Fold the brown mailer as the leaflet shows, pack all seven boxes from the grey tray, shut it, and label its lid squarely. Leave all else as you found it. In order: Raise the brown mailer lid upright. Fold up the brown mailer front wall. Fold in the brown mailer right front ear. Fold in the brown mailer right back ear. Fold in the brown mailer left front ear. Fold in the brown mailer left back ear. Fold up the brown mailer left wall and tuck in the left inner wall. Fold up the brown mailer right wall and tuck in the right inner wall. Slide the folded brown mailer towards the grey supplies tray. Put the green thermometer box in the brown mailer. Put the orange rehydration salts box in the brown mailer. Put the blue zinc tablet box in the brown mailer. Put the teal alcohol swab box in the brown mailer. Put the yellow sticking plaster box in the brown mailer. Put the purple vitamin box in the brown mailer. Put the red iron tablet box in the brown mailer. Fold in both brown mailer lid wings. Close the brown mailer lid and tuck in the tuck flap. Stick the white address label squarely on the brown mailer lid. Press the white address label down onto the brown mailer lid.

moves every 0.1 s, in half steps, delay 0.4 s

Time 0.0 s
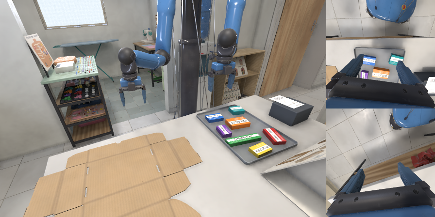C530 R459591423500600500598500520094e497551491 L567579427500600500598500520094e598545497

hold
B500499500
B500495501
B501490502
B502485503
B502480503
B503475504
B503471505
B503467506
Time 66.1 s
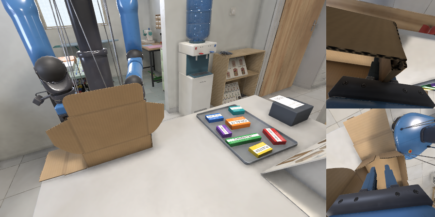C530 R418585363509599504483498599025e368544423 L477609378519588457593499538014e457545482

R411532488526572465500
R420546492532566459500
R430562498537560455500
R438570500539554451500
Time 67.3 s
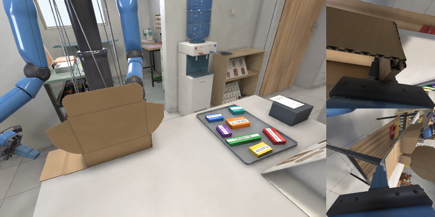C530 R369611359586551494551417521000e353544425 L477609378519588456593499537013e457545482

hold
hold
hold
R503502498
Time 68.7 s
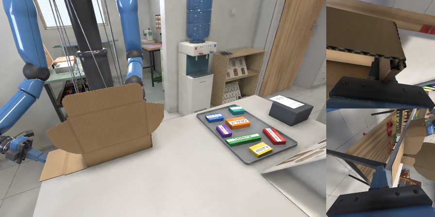C530 R376619362589545488546413518000e353544425 L477609378518588456593499537013e457545482

R535460513504490500500
R518448504506486503500
R514444501507484505500
R519442501507484505500
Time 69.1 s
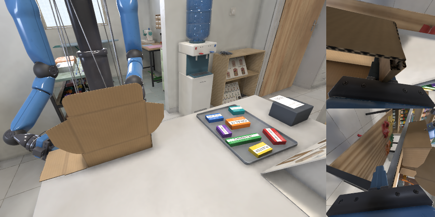C530 R396620369590541490543411516000e358545435 L477609378519588456593499537013e457545482

R525442504506484506500
R535448506504484507500 L500512500495504496500
R544458510505486509500
R549470514502492508500
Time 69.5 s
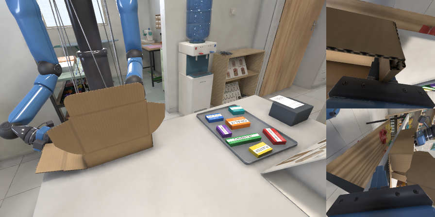C530 R399610370590544500544412516000e359545439 L477609378519588456592499539013e457545482

R550482516501496506500
R534490511
R510496501
R467496482502500499500
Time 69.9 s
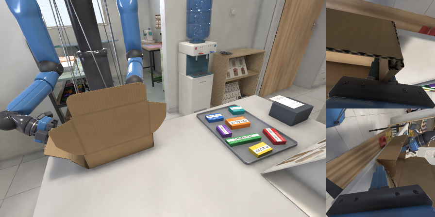C530 R406600372586550509548414519000e359545442 L478609379519588457592500540013e457545482

R430494465499504498500
R416496455497506499500 L500512500
R421500448496506500517
R450510434494508501500
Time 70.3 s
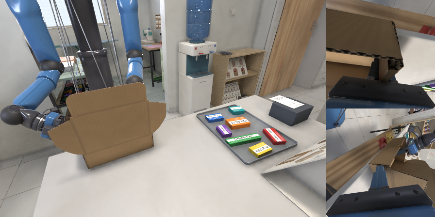C530 R410598374585552510550415519000e358545445 L478609378519588456592500539013e457545482

R482518418493512499540
R504524409492514498500
R514524410492514498500
R510514444496510500500
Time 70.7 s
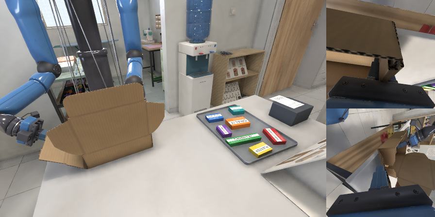C530 R393597364586552504550416519000e359545438 L477609378519588456593499537013e457545482

R503504480
R501500497498502501500
hold
R508500502500500500519
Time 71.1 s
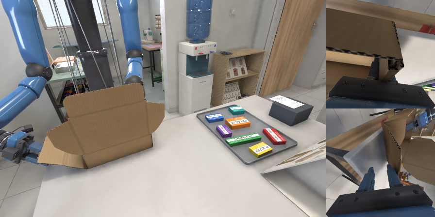C530 R394602345586550494550416519040e356544424 L477609378519588456593499537013e457545482

R543496508498500501500
R579490515497500499520
R584484524497502499500
R574480525496504500500
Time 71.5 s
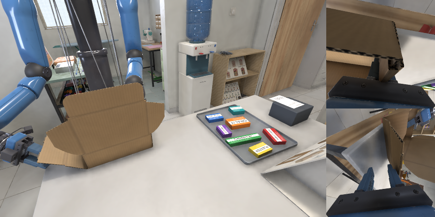C530 R395602345586550493551416519040e356544423 L477609378519588456593499537013e457545482

R563472527493506504500
R557464523491508509517
R555470520486508519500
R556480522482506529497
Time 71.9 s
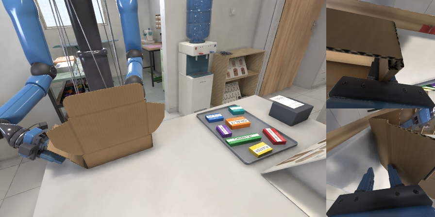C530 R409599349586550491551416520040e358545428 L477609378519588456593499538013e457545482

R551498526480504538500
R545514523480500546500
R523516508477500549500
R510518501478500551500
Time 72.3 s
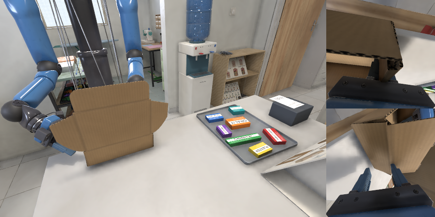C530 R419593352578559480562425524056e358545440 L478609379516588455593503538014e457545483

R503524498480500550500
R501530497482500549493
R498538497482500549500
R495544496483500548490
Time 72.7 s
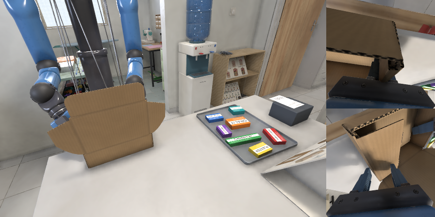C530 R427595356551579466585460534055e354545443 L478609379519588456593499537013e457545483

R489546492486500540500
R487548493490500528490
R488536495496500514490
R494520497500500504490
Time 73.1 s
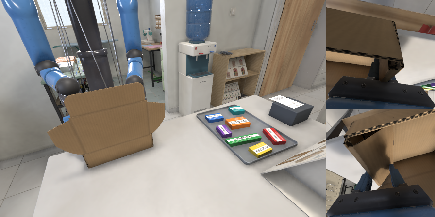C530 R427600356524586455593493537044e356545439 L478609379519588456593499537013e457545483

R493514495501502502490
R491512496502502503490
R494512497503502501490
R496510497503502496490
